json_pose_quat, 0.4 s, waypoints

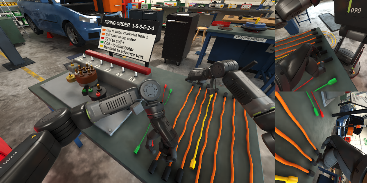R 738 -349 32, 46 -41 -79, 56 82 -10, 8, tips 17 31 106, 18 63 108, 6 43 74, -10 41 66, -21 39 59. L 327 -66 31, -35 28 -90, 56 83 4, 8, tips 17 -31 106, 18 -63 108, 6 -43 74, -10 -40 66, -22 -39 60. Base. Head 0 30. Camera 175 -2 443, 76 0 -65, 0 -100 0
{"right": {"position": [0.738, -0.349, 0.032], "rotation": [0.292, 0.261, 0.910, -0.139], "gripper": 0.008, "thumb": [0.017, 0.031, 0.106], "index": [0.018, 0.063, 0.108], "middle": [0.006, 0.043, 0.074], "ring": [-0.010, 0.041, 0.066], "little": [-0.021, 0.039, 0.059]}, "left": {"position": [0.327, -0.066, 0.031], "rotation": [0.212, -0.283, -0.932, -0.084], "gripper": 0.008, "thumb": [0.017, -0.031, 0.106], "index": [0.018, -0.063, 0.108], "middle": [0.006, -0.043, 0.074], "ring": [-0.010, -0.040, 0.066], "little": [-0.022, -0.039, 0.060]}, "base": [0.000, 0.000, 0.000], "head": [-0.002, 0.523]}

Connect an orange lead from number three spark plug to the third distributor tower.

{"right": {"position": [0.737, -0.350, 0.014], "rotation": [0.293, 0.256, 0.910, -0.141], "gripper": 0.007, "middle": [0.006, 0.044, 0.074], "little": [-0.021, 0.040, 0.059]}, "left": {"position": [0.326, -0.067, 0.012], "rotation": [0.212, -0.279, -0.933, -0.083], "middle": [0.006, -0.044, 0.074], "ring": [-0.009, -0.041, 0.066], "little": [-0.021, -0.039, 0.060]}, "head": [-0.004, 0.525]}
